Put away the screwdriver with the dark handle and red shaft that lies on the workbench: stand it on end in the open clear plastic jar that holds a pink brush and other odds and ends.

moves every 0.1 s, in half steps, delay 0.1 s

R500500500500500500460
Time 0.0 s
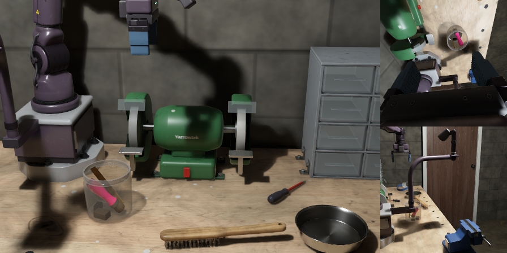C522 R474557507500600500492500400094e416500553

R509510497501496498460
R525524495503492495460
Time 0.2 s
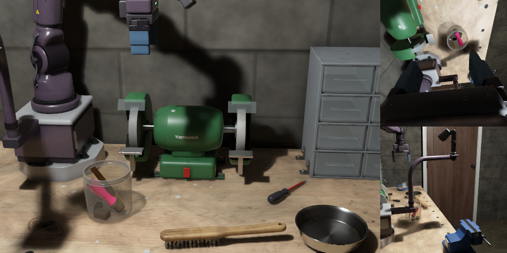C522 R475558507501600500493500400064e416500553

R544542491506486492500
R565560486506480487500
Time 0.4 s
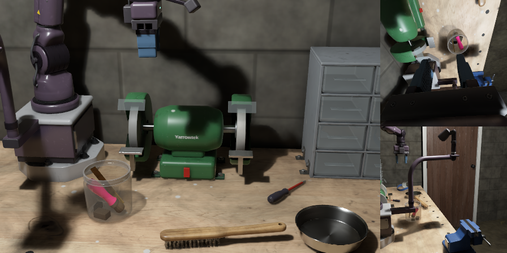C522 R480562506503600503498503400046e420501550

R578572485508476484500
R583578484508472484500
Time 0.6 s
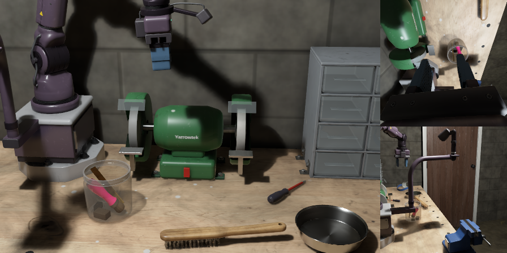C522 R488570504508599506507506400046e426503545

R586580483508472481500
R586582483506474480500
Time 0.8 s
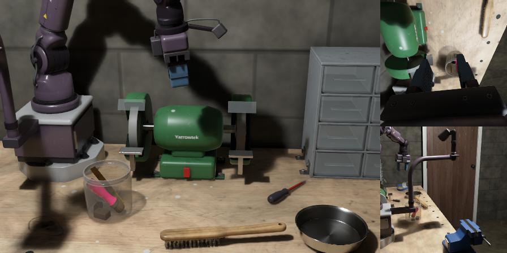C522 R497579502514598511518508402046e433507539

R585582485506474480500
R585582485506474480500
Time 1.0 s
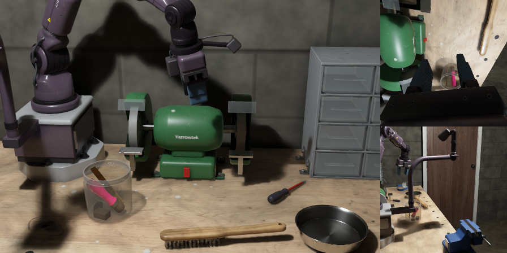C522 R507588501519597515528509405046e440513533

R585582485504474479500
R584582486503474478500
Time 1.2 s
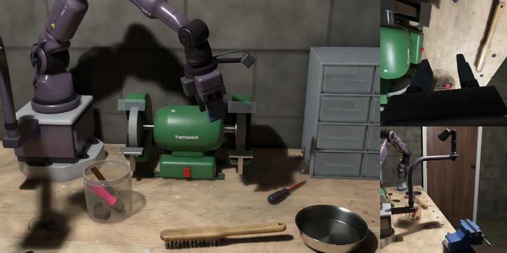C522 R516597499525595519538509408046e446520527

R583584488503474478500
R582586490503476478500
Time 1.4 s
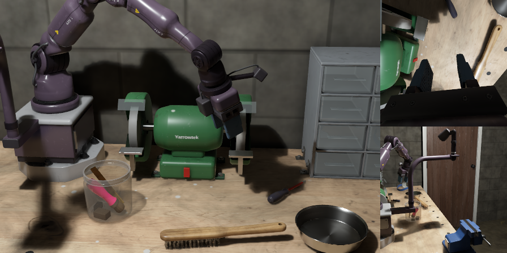C522 R525606498530593523548507412046e452530521

R578588495504478476500
R575590502504482476500
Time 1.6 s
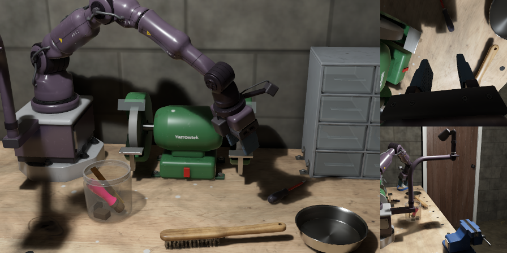C522 R534616498535589528556504417046e457541517

R567590511504486479500
R558588522508492481500
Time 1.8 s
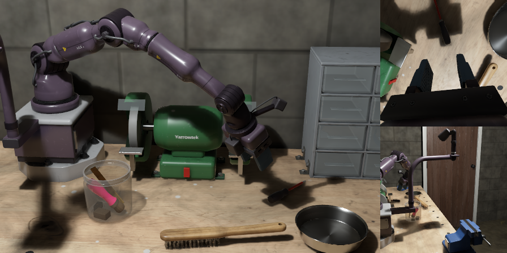C522 R541626499540586532561501420046e461552515

R543574522507496486500
R529552517504500491500
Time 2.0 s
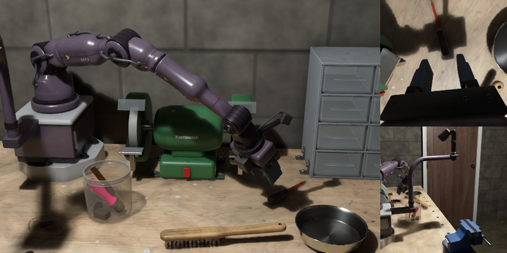C522 R546634501544583535562501421046e463562514

R517528511502500494500
R507510504502500497500
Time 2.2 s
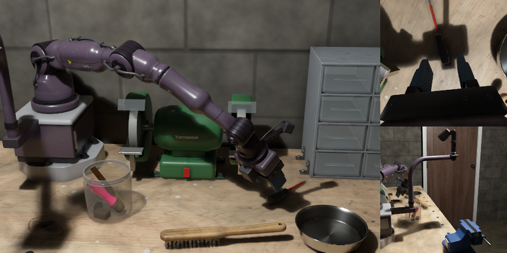C522 R547637503546582536562500421046e464565515

hold
hold
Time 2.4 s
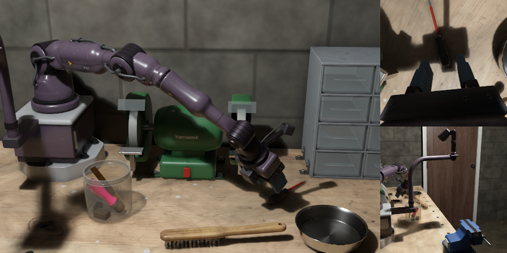C522 R548638503546581537562500421046e464566515

R502502501
R506518506
R511536512
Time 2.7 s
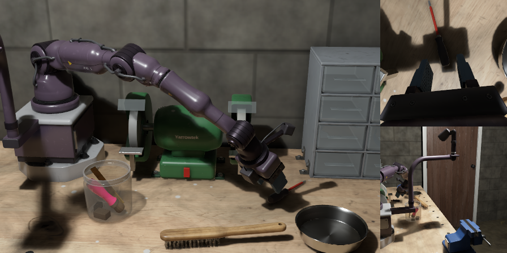C522 R548639503546581536562500421046e465568515

R513544513
R514540512
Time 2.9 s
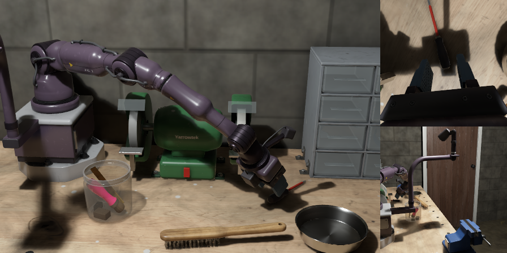C522 R549642504546581536562500421046e466570516

R512532508500502500500
R507522507
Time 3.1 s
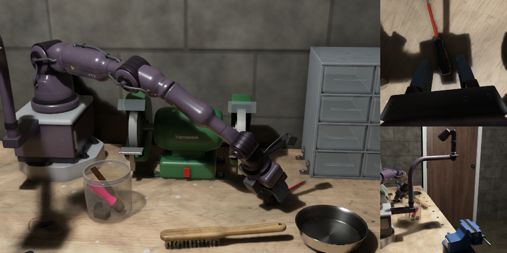C522 R551647506546581536562500421046e467577518

hold
hold
